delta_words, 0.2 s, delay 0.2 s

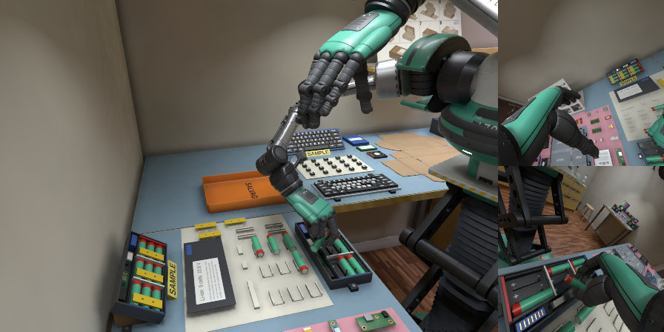R 160 476 620, 13 99 -4, 76 -12 -63, 13, tips 15 33 124, 24 61 125, 7 61 125, -10 42 56, -22 41 51. L 126 122 458, 0 100 0, 90 0 44, 96, tips 15 12 123, 21 -106 124, 4 -106 125, -13 -107 122, -28 -104 102. Base. Camera 531, -1 41 91, 100 3 0

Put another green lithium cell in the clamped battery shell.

R right 26 away 11 tipnear 1 ccw 36 tipright 7 close 13t501513496i499494498m499493497r500500500l500500500 L right 0 B500500500
